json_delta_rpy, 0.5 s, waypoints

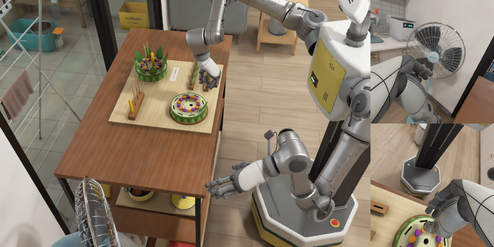R 547 -201 153, 29 -20 -94, -80 49 -35, 16, tips 16 35 135, 26 66 136, 7 66 135, -10 43 72. L 600 341 229, 50 -54 -68, -78 -62 -9, 104, tips 9 10 133, 25 -112 135, 6 -113 135, -11 -113 131. Camera 793 961 1155, -9 -68 -73, -99 16 -3

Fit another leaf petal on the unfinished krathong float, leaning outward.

{"right": {"position": {"x": 0.4, "y": -136.7, "z": -32.9}, "rotation": {"roll": -0.6, "pitch": -2.8, "yaw": 11.8}, "index": {"index_x": 0.0, "index_y": -0.1, "index_z": 0.0}, "middle": {"middle_x": 0.0, "middle_y": 0.1, "middle_z": 0.0}, "ring": {"ring_x": 0.0, "ring_y": 0.0, "ring_z": 0.1}}, "left": {"position": {"x": -0.1, "y": -0.1, "z": 0.0}, "rotation": {"roll": 0.1, "pitch": 0.0, "yaw": 0.0}}}
